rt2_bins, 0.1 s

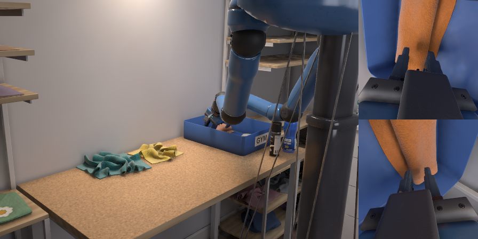R 697 -205 68, 62 -9 -78, 78 20 60, 26. L 663 -65 69, 57 -7 -82, -81 -20 -55, 37. Base. Camera -867 1050 615, 83 -50 -26, -52 -86 1

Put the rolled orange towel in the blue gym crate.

0 125 128 138 128 131 128 144 125 128 139 128 128 128 145 128 128 128
